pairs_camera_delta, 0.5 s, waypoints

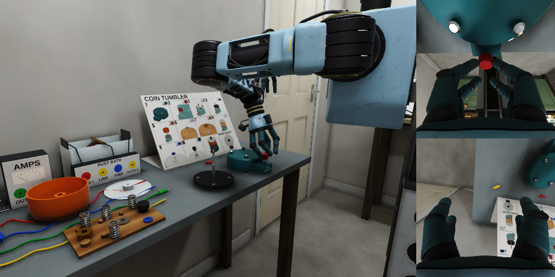R 256 -214 1094, 1 97 23, -61 19 -77, 112, tips 19 -66 131, 19 66 131, -19 66 131, -19 -66 131. L 206 48 838, 28 96 -9, 74 -16 65, 22, tips 19 19 131, 19 -19 132, -19 -15 130, -19 15 130. Base. Camera 321, -1 -97 -23

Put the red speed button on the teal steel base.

R: position x=+0 y=+0 z=+0 rotation rx=+0.0 ry=+0.0 rz=-0.1 | L: position x=-2 y=+10 z=+5 rotation rx=+0.1 ry=-0.1 rz=+0.1 grip=-15 thumb thumb_x=+0 thumb_y=-3 thumb_z=-1 index index_x=+0 index_y=+5 index_z=-1 middle middle_x=+0 middle_y=+1 middle_z=+0 ring ring_x=+0 ring_y=+0 ring_z=+0 | base forward=+0 left=+0 turn_left=+0.0
